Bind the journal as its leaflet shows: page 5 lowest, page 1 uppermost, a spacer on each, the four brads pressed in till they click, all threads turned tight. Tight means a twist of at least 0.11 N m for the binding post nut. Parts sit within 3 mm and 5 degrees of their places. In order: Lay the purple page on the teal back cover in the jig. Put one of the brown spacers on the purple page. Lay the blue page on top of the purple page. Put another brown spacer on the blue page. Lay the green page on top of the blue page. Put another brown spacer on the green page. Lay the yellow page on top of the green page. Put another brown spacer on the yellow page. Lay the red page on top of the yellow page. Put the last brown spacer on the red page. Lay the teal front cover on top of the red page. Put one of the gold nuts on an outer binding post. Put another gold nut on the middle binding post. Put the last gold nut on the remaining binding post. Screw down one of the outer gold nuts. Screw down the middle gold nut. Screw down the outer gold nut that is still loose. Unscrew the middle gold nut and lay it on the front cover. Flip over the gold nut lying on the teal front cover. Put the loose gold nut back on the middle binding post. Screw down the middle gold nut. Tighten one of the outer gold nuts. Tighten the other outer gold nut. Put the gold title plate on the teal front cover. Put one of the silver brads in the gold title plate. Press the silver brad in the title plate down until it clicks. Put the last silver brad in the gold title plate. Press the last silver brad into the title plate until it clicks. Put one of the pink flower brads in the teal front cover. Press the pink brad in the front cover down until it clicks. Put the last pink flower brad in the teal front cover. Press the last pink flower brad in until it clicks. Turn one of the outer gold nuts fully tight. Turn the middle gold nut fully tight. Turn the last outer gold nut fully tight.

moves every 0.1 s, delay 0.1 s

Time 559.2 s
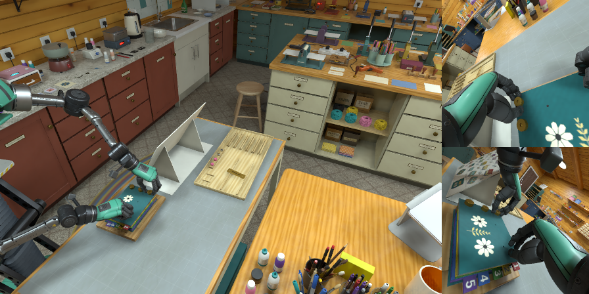C538 R410722431536590524575457549003t515539625i523556626m506556626r490540566l479539560e308688359 L425724462499600500400499505018t514472624i524439625m506439624r490457556l478459551e347655527

L503501500500442500500t501488497i499505499m500503499r500501504l501501503
Rt498486502 L503501499501442500500t502487496m500504498r500500497l500500498
L503501499501442500500i499504499r500500497
L502501499501443500500r500500497l501499498e514503439
L502501499500445500500t505488497r500500497l501499498
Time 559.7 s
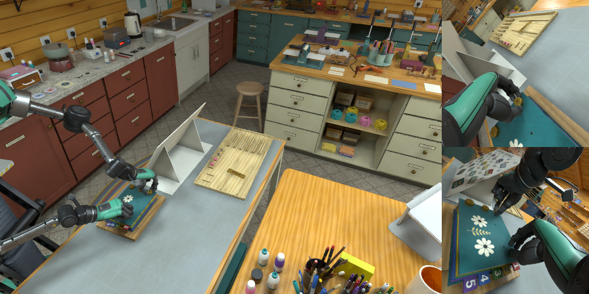C538 R410722431536590524575457549002t515539624i523556626m506556626r490540566l479539560e308688359 L426723462500600499441499419014t512469624i523440625m506441624r490460561l479461556e354662505

L502502500500464501500i499505498l501499498
L502503500501489501500r500499497l500500498
L504503501501519500500
L505503501500541500500t503490497i499507498l500499498
Rt498485502 L505503501499554501500e491498556
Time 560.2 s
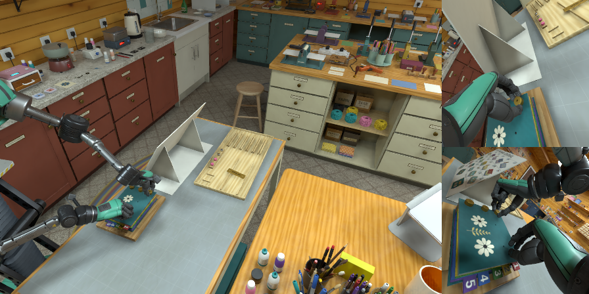C538 R410722431536590524575457549002t515539624i523556626m506556626r490540566l479539560e308688359 L426724462500600500478500402014t514468624i523439625m506440624r491459557l479460553e357662492

L505503501500557501500r499499499l500499499e489492556
L505503501500557501500e488488553
L504503501500557500500i500503499r499498499e486487548
L503504501500558501500e486484543
L503504502500557501500e487483535
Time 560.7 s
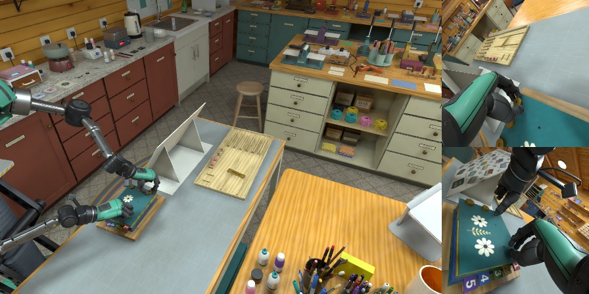C538 R410722431536590524575457549003t515538624i523556626m506556626r490540566l479539560e308688359 L426724462500600500408500460014t516470624i523442625m506441624r490458556l478458551e351659518

L504504502499554501500e491483526
L503504502499550501500t499489497e497480518
L504503502499538500500t499494499i499502500m500501500e501483510
Rt499486503 L505502502t499500500i500501500m500501500
L504502501500496500500t500501500i500499500m500499500e498505500
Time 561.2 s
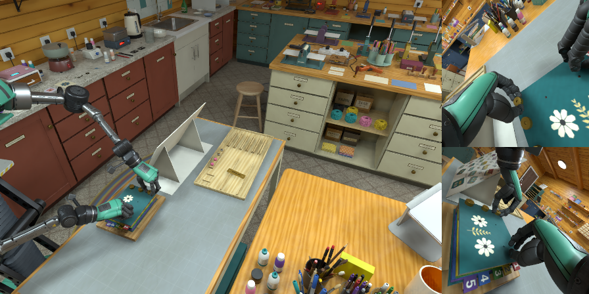C538 R410722431536590524575457549003t515538624i523556626m506556626r490540566l479539560e308688359 L425724462500600500410500544014t517469624i524440625m506440624r490457556l478458551e347650530

L503502501500471500500t500501500m500498500e497516494
L503502501499453500500t500501500i500498500m500497500
L504501501499445499500t500502500i500497500m500497500
L503501500500443499500t498499500i500504500m500502501r500503510l501503508
Rt499487503 L502501499500442499500i500504500m500502501e515516457
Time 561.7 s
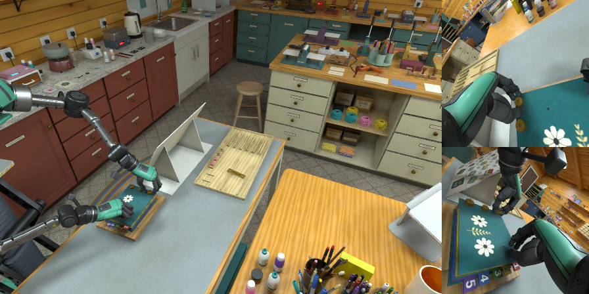C538 R410722431536590524575457549003t515538624i523556626m506556626r490540566l479539560e308688359 L426724462499600499400499497020t517473624i524438625m506438624r490457556l478458551e347656526

L502502500500442500500t499498500i500505500m500503501
L502502500500442500500i499505500m500504501l500500502
Rt498487503 L501502500501443501500i499499500m500504500
L501502499501443501500e514500437
L500503499501452501500t501493498i500503499m500502498
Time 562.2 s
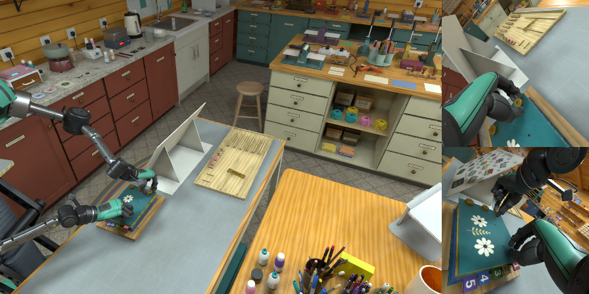C538 R410722431536590524575457549003t515539624i523556626m506556626r490540566l479539560e308687359 L426723462501600499448499415016t515473625i524442626m506441626r490460566l479461559e354663503

L500504498501473501500t501489498i499506499m500504498r500499498l500499498
L502504499500501501500t501487497i499508498m499506497r500500497l501500497
L503504500500529501500t501489497m499507497l501499497
L503504501500548501500r500500497l501499497
L503504501500556501500r500500497e489497557
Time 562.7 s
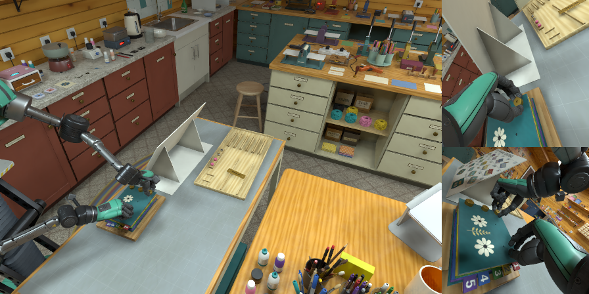C538 R410722431536590524575457549002t515539624i523556626m506556626r490540566l479539560e308688359 L426723462500600500472500404013t515469624i524442626m506441625r490460563l479461557e356663494

L504504501500557501500l500500498e488491555
L504504501500556501500m500505498r500499497l500500498e487487551
L503504501499556501500e486486546
L503504501499557501500r500499497l500499498e487484540
L503504501500555501500e489483532
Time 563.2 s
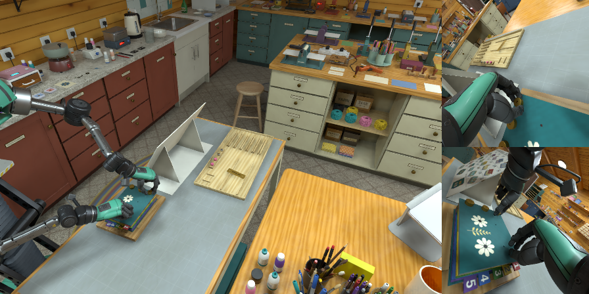C538 R410722431536590524575457549002t515539624i523556626m506556626r490540566l479539560e308688359 L426724462500600500405500468013t515470624i524443626m506442625r490459559l478460553e349659520

L503505501500551501500e494482522
L503505502500546501500t500489497r500499499l500499499e499481514
L503505502499532501500e501486507
hold
Lr500499499
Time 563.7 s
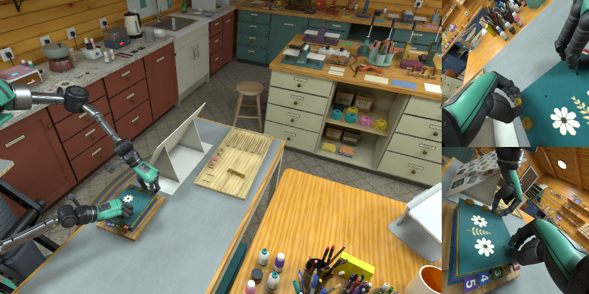C538 R410722431536590524575457549002t515539624i523556626m506556626r490540566l479539560e308688359 L425724462500600500412500547013t515470624i524443626m506442625r490458557l478458551e347651530

hold
hold
L504503502500498500500t500493499i499504499m500503499
L503502502500494501500t500499500i500501500m500501500
L503502502500477501500t500501500i500499500m500499500e497513496
Rt498486503 L503502502500458501500t500502500i500499500m500499500
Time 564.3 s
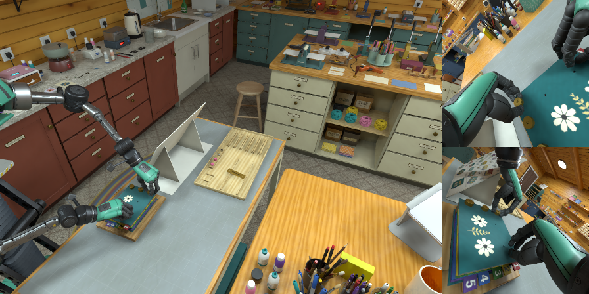C538 R410722431536590524575457549002t515539624i523556626m506556626r490540566l479539560e308688359 L425724462501600500413501549014t515470624i524442626m506442625r490457556l478458551e347650530

L503502502500446500500i500498499m500499499
L504501502500442499500t500496500i499502499m500501499r500503510l501503508
L503501500500442499500t500494500
Rt499486502 L503502500500442499500t500496500i499501500m501500500e516515452
L502502500500442500500t501495498i499502499m500501499
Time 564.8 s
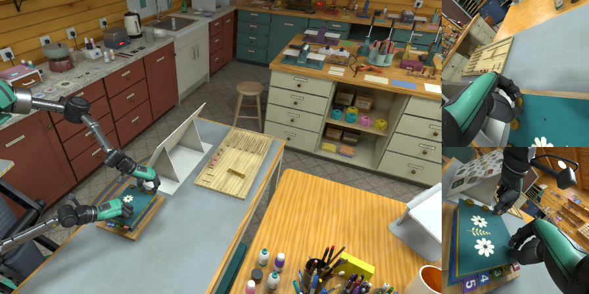C538 R410722431536590524575457549002t515539625i523556626m506556626r490540566l479539560e308688359 L425723462500600499403499476016t515471625i524440626m506440625r490460561l479460555e348660520

L502501500500442500500t502491497i499505498m500504498r500499498l500499499
L502502500501442500500t502488496i499506498m499505498r500500497l501500497
L501501500501444501500r500500497l501500497
L501502499501463501500r500500497l501499497
L501504499501489501500r500500497l500500498e504495485
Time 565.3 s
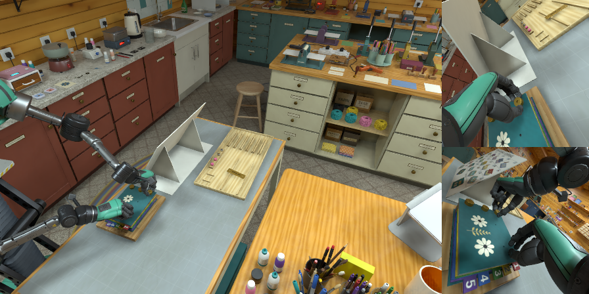C538 R410722431536590524575457549003t515538624i523556626m506556626r490540566l479539560e308688359 L426723462501600499466500406014t514469624i524441625m506441624r490460563l479461557e355664493

L503504501500519500500r500500497l500500498
L503503501500541500500t502494499i499505498m501503499r500500497l500500498
Rt498486503 L503503501500554501500l500499498
L504504501500557501500t501491498i499505498m500503499r500499498l500499498
L504504501500557501500t501489498m500504499e487489553
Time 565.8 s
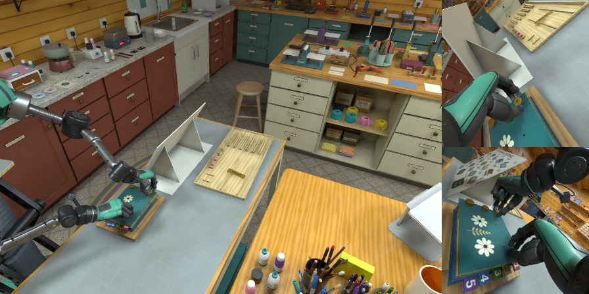C538 R410722431536590524575457549003t515539624i523556626m506556626r490540566l479539560e308688359 L426724462500600500445500416014t516469624i524441625m506441624r490460559l479460553e354664503

L503503501500556501500t501488497i499505499r500499498l500499499e487484549
L503504501500557501500r499499499l500499499
L503504501499556501500
L503504501499554501500r500499499
L503505501499550501500e498479518
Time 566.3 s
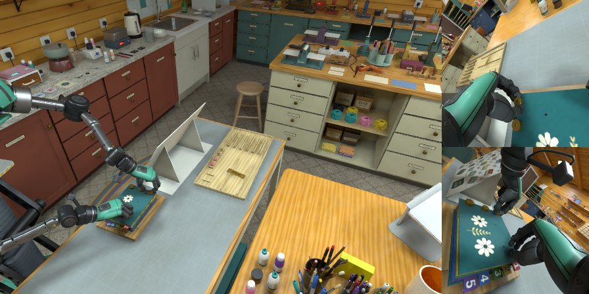C538 R410722431536590524575457549003t515539624i523556626m506556626r490540566l479539560e308688359 L425724462500600501400500499013t516469624i524441625m506441625r490459557l478459551e347657526

L504504502499537500500t500495499i500503499m500502499e503481509
L504502502t500501500i500501500m500501500r500501500
L503502501500492501500i500499500m500499500e498507498
L503503501500466501500t499501500i499498500m500498500
L503502501499449500500t500502500i499498500m500497500
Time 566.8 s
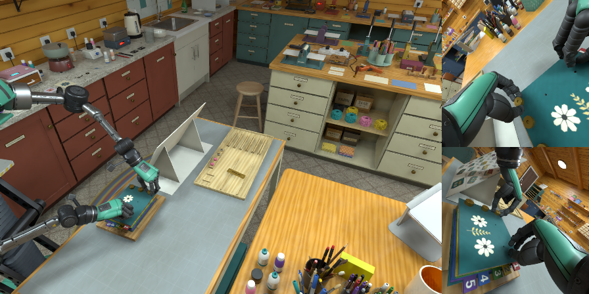C538 R410722431536590524575457549003t515538624i523556626m506556626r490540566l479539560e308687359 L425723462500600500410500544016t516471625i524440626m506441625r490459556l478459551e346652530

L504501502499443499500t500503500i500497500m500498500
L504501501500442499500t499494499i500503499m500502499r500501509l501502508
L503501500500442499500t500489498i500506499m500505499r500500507l501502506
L502502499500441500500t500485496i499508498m499507498r500499502l500500502e516514448
L502501500500441500500r500500497l500500498
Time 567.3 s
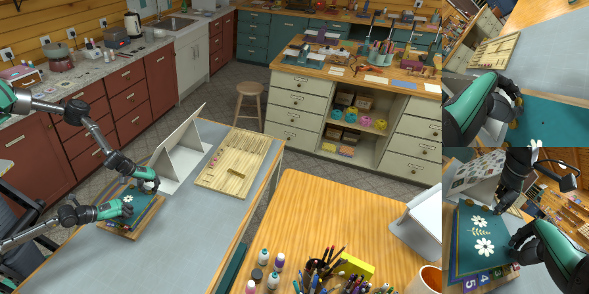C538 R410722431536590524575457549003t515538624i523556626m506556626r490540566l479539560e308688359 L425723462500600499410499456016t514470624i524440625m506440625r490460563l479461557e349662517

L502501500501442500500t503487496r500500497l500500498
L502501500501442501500t504488497r500500497l500499498
L501502500501455501500i499506498l501499498
L501504500r500499497l501499498
Rt498487503 L502504500501507500500e500500506
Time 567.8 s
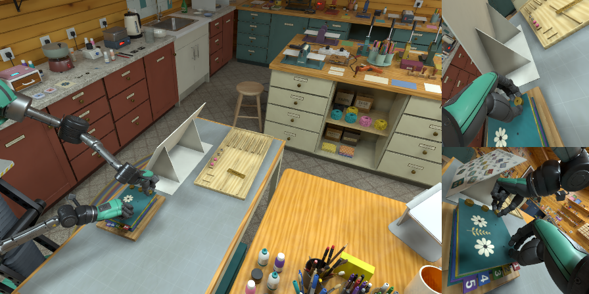C538 R410722431536590524575457549003t515538624i523556626m506556626r490540566l479539560e308688359 L426723462500600499483499401013t514468624i524440625m506441625r490459559l479459553e356664490

L503504501500533500500t503492498i499506498m501502499l500499498e495504535
Rt498487502 L504504502500550500500r499499499e490503553
L504504502500556501500t502491498m500503499e488499556
L504504501500557501500t502489497r499499499e487493554
L504504501500558501500t502487497m500503499r500499499e486489550
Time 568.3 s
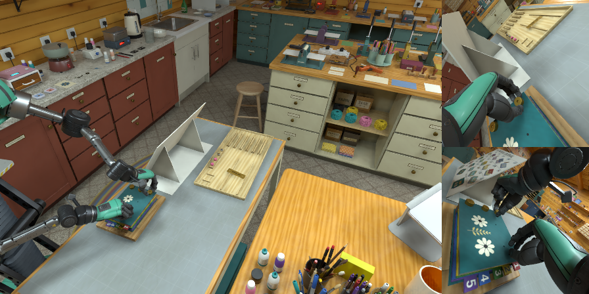C538 R410722431536590524575457549002t515539624i523556626m506556626r490540566l479539560e308688359 L425724462500600500436500423014t515469624i524440625m506441624r490458556l479458551e352664506

Rt499486503 L504504501500558501500i499506498e486486545
L504504501500557501500e487484539
L504504501499555501500e490483530
L503505500499552501500e495481522
Rt499486503 L503505500499545500500e500481513
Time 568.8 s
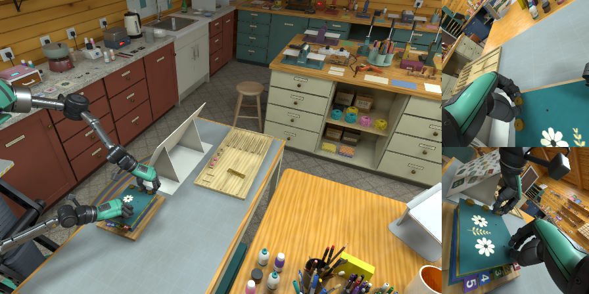C538 R410722431536590524575457549002t515539624i523556626m506556626r490540566l479539560e308688359 L425724462499600501400499509013t515469625i524440625m506442624r490457556l479458551e346657527

L504504501499528500500
L504504501
hold
hold
L503503500500499500500t502491498i499505499m500502500
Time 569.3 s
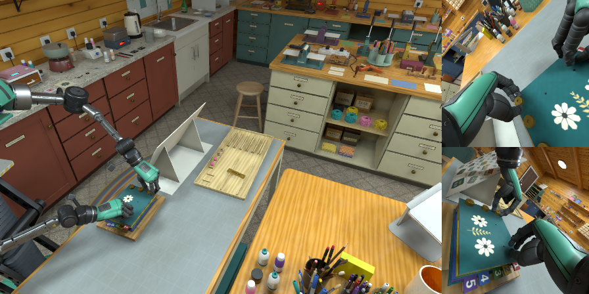C538 R410722431536590524575457549003t515539624i523556626m506556626r490540566l479539560e308688359 L425724462500600500413500549013t515469625i524440625m506442624r490457556l479458551e346652530

L503502500500494500500t500498500i500502500m500501500
Rt499487503 L503502500500476501500t500501500i500499500m500499500e497514495
L503502500499457500500t500501500
L503502501499445499500t500502499i500498499m500498499
L503501500500442499500t501495499i499501500m500501500r500502510l500503509
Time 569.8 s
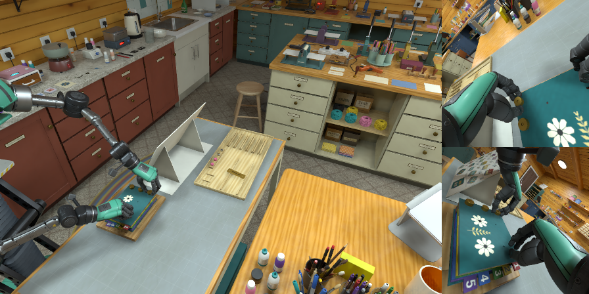C538 R410722431536590524575457549002t515539624i523556626m506556626r490540566l479539560e308688359 L425724462499600500401499513017t514471625i524439625m506440625r490457556l479458551e345656529

L503501500500442499500t501490498i499504499m500503499r500502509l500503508
L503501500500442499500t501486497i499506499m500505499r500501504l500501503e516514451
L502501500500442500500t502486497m499506498r500500497l501499497
Rt499487503 L502501500501442500500i499505499r500500497l501499497
L502501500501442501500r500500497l501499498
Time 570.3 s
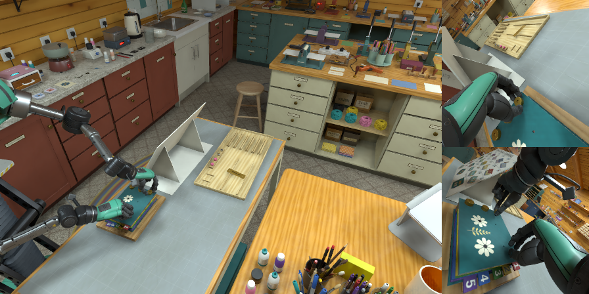C538 R410722431536590524575457549003t515539624i523556626m506556626r490540566l479539560e308688359 L425723462500600499434499424013t514468625i524440625m506440625r490459561l479460555e351665510

L502502500501446501500m500505498r500500497l500499498
L502503500501466501500t503488496
L502504500501492500500r500499497l500500498
L503504501500522500500t503490497m500504498l500499498e497504525
L503504502500543500500t502492498i499505498m500503498e492505548
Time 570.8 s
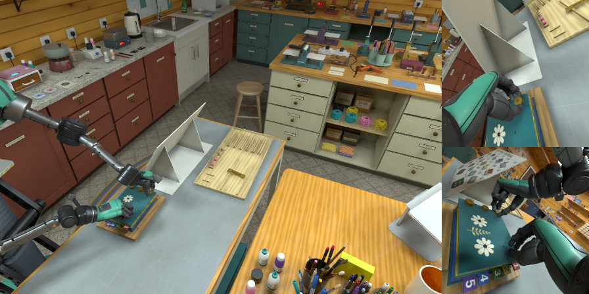C538 R410722431536590524575457549002t516539624i523556626m506556626r490540566l479539560e308688359 L426723462500600500486500401013t514467624i524439626m506441625r490459558l479459553e355664488

Rt499486503 L504504502500554501500m500504498r499499499e489501557
Rt499486503 L504503501500557501500t502489497i499505498e487496556
L504503501500558501500t502487496i499505498r499499499e486491553
L504504501500558501500e485487549
L504504501500558501500i499505499e486484543
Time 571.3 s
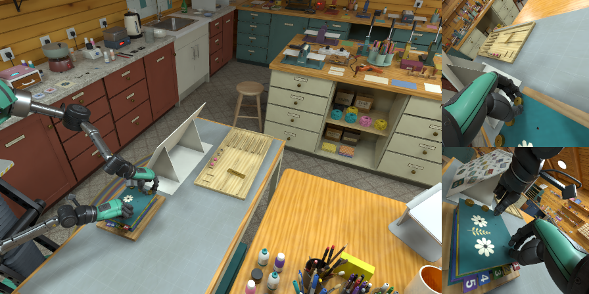C538 R410722431536590524575457549002t515539624i523556626m506556626r490540566l479539560e308688359 L425724462500600501412500453013t515469625i524440625m506441624r490458556l478458551e350664514

L504504501499557501500r500499500e489483536
L503504501499554501500e492482527
Rt499486503 L503504500499551501500t501488496e498480518
L504503501499536500500t500494499i499503499m500501500e502483509
L504502501t500501500i500501500m500501500r500501500
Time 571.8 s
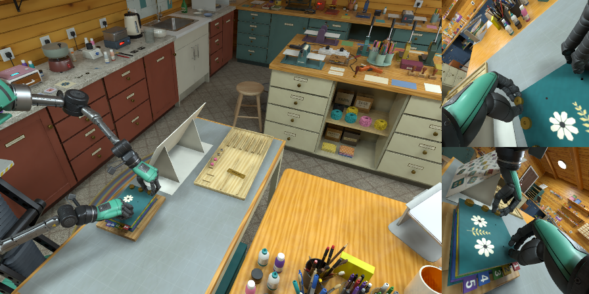C538 R410722431536590524575457549003t515538624i523556626m506556626r490540566l479539560e308688359 L425724462499600501406499535013t515468624i524440625m506441624r490457556l478458551e345655529

L503502500500490500500t500501500i500499500m500499500e497508498
L503502500500465500500t500501500i500498500m500498500
L502502500499448500500t500501500i500497500m500497500
Rt499486502 L503501501499443499500t500499500i500499500r500500502l500501502
L503501501500442499500t500494499i499504499m501501500r500502509l501503508
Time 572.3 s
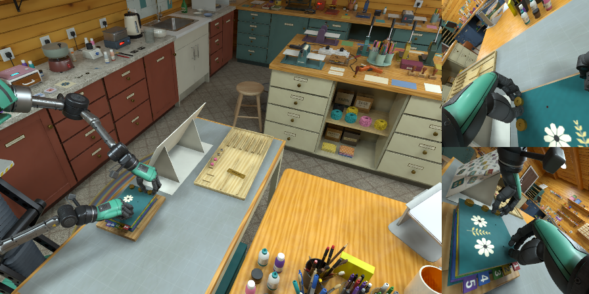C538 R410722431536590524575457549002t515539624i523556626m506556626r490540566l479539560e308688359 L425724462499600499400499501018t515471625i524437626m506439624r490458556l478458551e345658527

L503501500501442499500t500489497i499506498m501504499r500501507l501502506
L502501499501442500500t501486496i499507498m500505498r500500501l501500501e516513447
Rt499486503 L502501499501442500500i499505499
L502501500501442500500t504488497
L502501500501443500500m500503499r500499497l500499498
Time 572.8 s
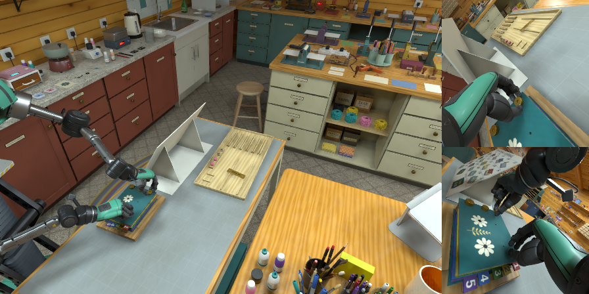C538 R410722431536590524575457549003t515538624i523556626m506556626r490540566l479539560e308688359 L425723462500600499444499417014t513468624i524440625m506441624r490459561l479460555e351666506

L501502500501458500500l500500498
L501503500i499506498r500499497l500499498
Rt498486503 L503504501500510500500e499501510
L504504501500535500500t503493498i499505498m500502499r500499498l500499498e494505538
L504503502500551501500
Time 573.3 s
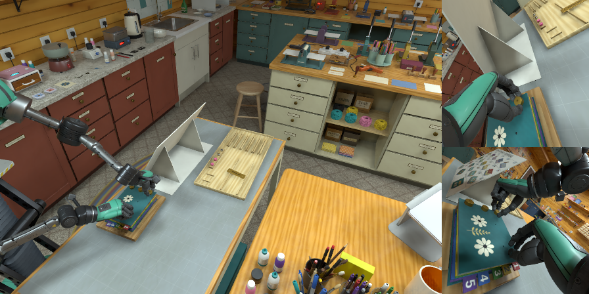C538 R410722431536590524575457549003t516539624i523556626m506556626r490540566l479539560e308688359 L426723462500600500476500403014t514468624i524439625m506441624r490458557l478459553e355665490

L504504501500557501500t503491498
L504503501500558501500t503489497i499505498
L504503501500558501500t502488497i499506499m500502500e486488552
L503504501500558501500i499505499m500503499e487483547
L503504502499558501500e488481540
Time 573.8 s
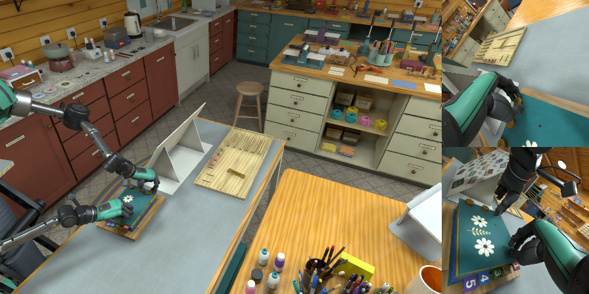C538 R410722431536590524575456549002t515539624i523556626m506556626r490540566l479539560e308688359 L426724462500600501407500464014t516469624i523441625m506441624r490457556l478458551e348664516

L503504502499555501500t500488497e490482531
L503504502499552501500e496481522
L503504501500544500500e501482513
L503504502499526500500t498488496l500500499e502488506
L504504502499510500500
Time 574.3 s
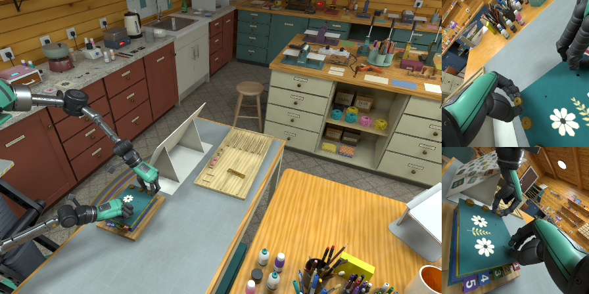C538 R410722431536590524575457549002t515539624i523556626m506556626r490540566l479539560e308688359 L425724462500600501411500546014t517469624i523440625m506441624r490457556l478458551e345655530

hold
hold
L504502502500499500500t498490497
L503501502500494500500t499495499i500502500m500501500
L503502502500476500500t500501500i500499500m500499500e496514495
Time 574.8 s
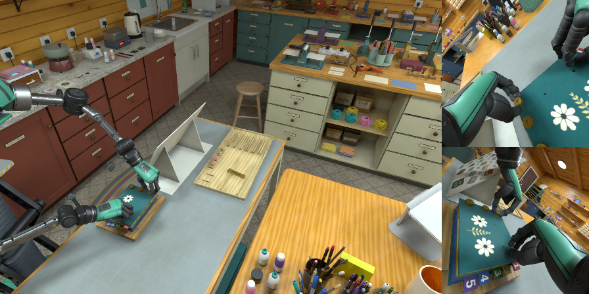C538 R410722431536590524575456549002t515539624i523556626m506556626r490540566l479539560e308688359 L425724462500600500413500549014t516469624i523440625m506441624r490457556l478458551e345654530

L503502502500457500500
Rt499486502 L503501501500445500500t500502500i500498500m500499500
L503500500500443499500t500497500i500502500r500503510l501503509
L503501499500442499500t500492499i500504499m500501500r500503509l501502508
L502502500500442500500t501488497i499506498m500503499r500501504l501501504e516515451
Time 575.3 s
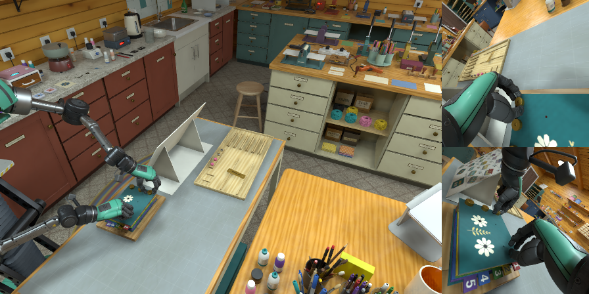C538 R410722431536590524575457549003t515538624i523556626m506556626r490540566l479539560e308688359 L425723462500600499404500473017t515471625i524439626m506439624r490459562l478461555e345662523

L501502499500443500500t502486496i499506498m500504499r500500497l501499498
L502502499501443500500m500504499r500500497
L502502499501443501500i499506498r500500497l501499498
L501502499501447501500t504488497r500500497l500500498
L501503499501467501500t505488497l500500498
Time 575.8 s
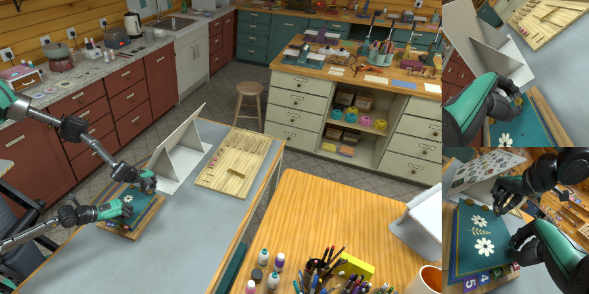C538 R410722431536590524575457549003t515538623i523556626m506556626r490540566l479539560e308688359 L426723462500600499469499405013t513469624i524440625m506441624r490460561l479460555e353667497

L502504500501492501500i499507498r500499497l500500498
L503504501500522500500t504491498l500499498e496504523
L504504502500543500500t503492498i499507498m500503499e491506547
L504504501500555501500t503490497r499499499l500499499e488503557
L504504501500557501500t503488497i498507498l500499499e487498556
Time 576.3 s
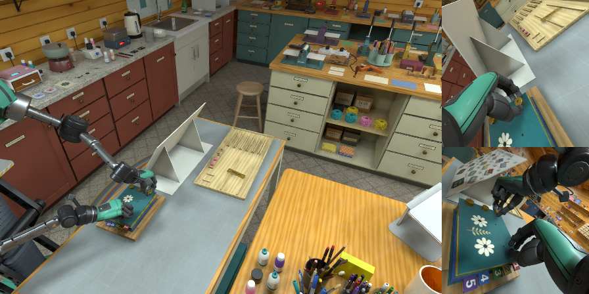C538 R410722431536590524575457549003t515538623i523556626m506556626r490540566l479539560e308688360 L426723462501600500452500412014t515469624i524440625m506442624r490459557l479459552e353666497

L504504500500558501500r500499499e486492554
Rt499487504 L504504501500558501500r500499499e485488550
L503504501500558501500i499506498e486484544
L503505501500557501500e489482536
L503505501499554501500
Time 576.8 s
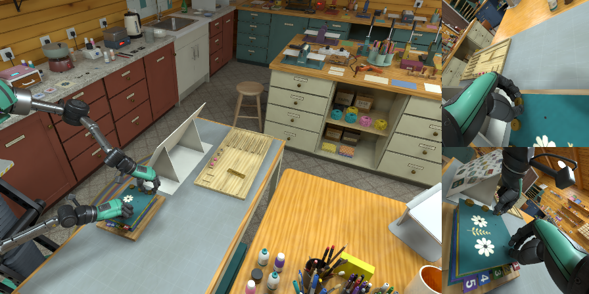C538 R410722431536590524575456549002t515539625i523556626m506556626r490540566l479539560e308688359 L425723462500600501400500490014t517469625i523441625m506441624r490458556l478458551e346662522

Rt499486502 L502505501499551501500t499488497i499505499e499480519
L503503501499537500500t500494498i500502499m500501499e502483511
L503502501499517500500t500501500i500501500m500501500
L503502501499490501500t500501500i500499500m500499500e497508498
L502502501500465501500t500502500i500498500m500498500
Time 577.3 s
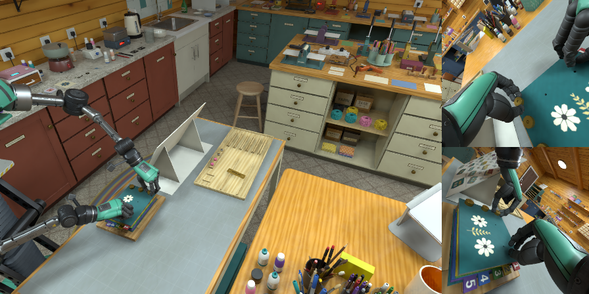C538 R410722431536590524575457549002t515539624i523556626m506556626r490540566l479539560e308688359 L425723462500600500412500547015t517470625i524440626m506441625r490458556l478458551e345654530

L502502501500449500500t500502500i500498500m500497500
L503501500500443498500t499500500i499500500m500499501r500501502l500501502
L503501500500442499500t498493500i500501500m500499501r500502510l501503509
Rt498486503 L502501500500442499500
L502501500500442500500t500496499i500502499m500501499
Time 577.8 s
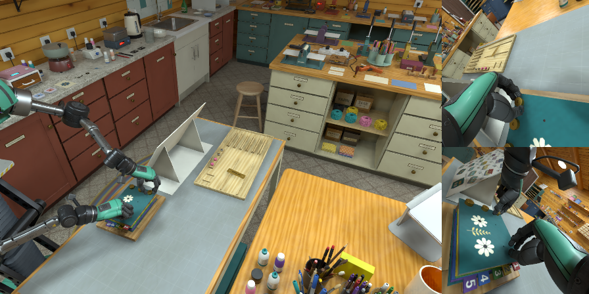C538 R410722431536590524575457549002t515539624i523556626m506556626r490540566l479539560e308688359 L425723462500600499407499462018t515471625i524438626m507438625r490460562l479461556e346664520

Rt498485502 L502502500501442500500t501493498i499504499m500503499r500500501l500499500e516507441
L502502499501443501500t502489496i499505498m500505498r500500497l500500497
L501502499501443501500t502488496i499505498l501500497
L501503499501458501500t503487496i499506498m499505498r500500497l501500497
Rt498486503 L501503500t503488497r500500497
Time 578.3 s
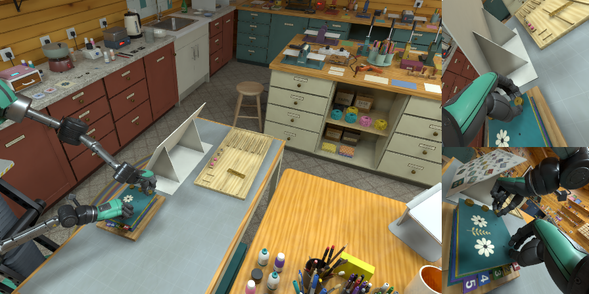C538 R410722431536590524575457549003t515538624i523556626m506556626r490540566l479539560e308688359 L426723462500600499479499402014t513468624i524439625m507440624r490460563l479461557e353667493

L502504501501510500500t503489497i499508498l500500498
L503504502500536500500m500504499r500500497l500500498e492508539
L503503502500552500500e488506556
Rt498486503 L504504502500557501500t501489497r500499497l500499498
L504504501500557501500
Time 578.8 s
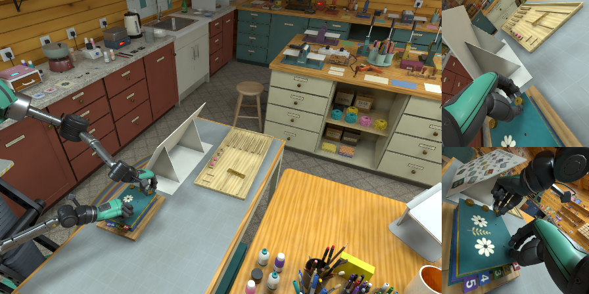C538 R410722431536590524575457549003t515538624i523556626m506556626r490540566l479539560e308688359 L425723462500600500442500418013t514468624i524440625m506441624r490460559l479461554e352667500

L504504501500557501500
L503504501500558501500t502488497i499505499r500499498l500499499e487485548
Rt499486503 L503504501499558501500e489481541
L503504501499556501500e492480532
L503505500499553501500i498506498r499499499l500499499e497479522
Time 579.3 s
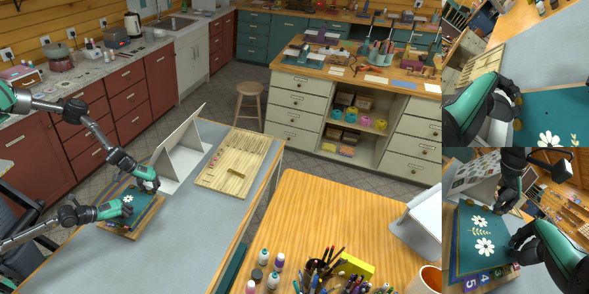C538 R410722431536590524575457549002t515539624i523556626m506556626r490540566l479539560e308688359 L425724462499600501400499492013t514469624i524440625m506442624r490458556l478459552e345662524

L503505500499544500500e502481514
Rt499487503 L503504501499526500500
L503504501
hold
hold
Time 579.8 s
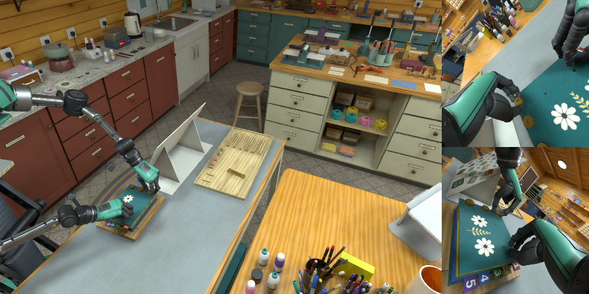C538 R410722431536590524575457549002t515539624i523556626m506556626r490540566l479539560e308688359 L425723462500600500413500549013t514469624i524440625m506442624r490458556l478458551e344655530

L503503501500499500500t500493499i499504499m500501500
L503502500500494500500t500499500i500501500m500501500
L502502500500476501500t500501500i500499500m500499500e496514494
L502502501500457501500t500501500i500499500m500498500
L502502501500446500500t501502500i500498500m500498500
L503501500500443499500t501496499i500503499m501500500r501502510l501503509
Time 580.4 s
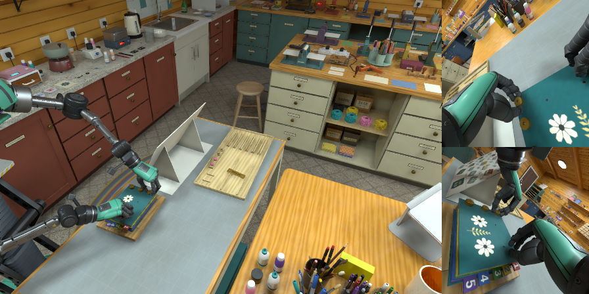C538 R410722431536590524575457549002t515539624i523556626m506556626r490540566l479539560e308688359 L425723462499600500402499522017t514470625i524438626m506440625r490458556l478458551e343660528

L503501499500442499500t501491498i499505499m500502500r501502509l501503508
L502501500500442499500t502486497i499507498m500504499r500501504l501501503
L502501500501442500500t502486496i499506498m500505498r500500497l501499498e516510445
L502502500501443500500m500505498r500500497
Rt499486502 L501502500501443500500r500500497l500500498
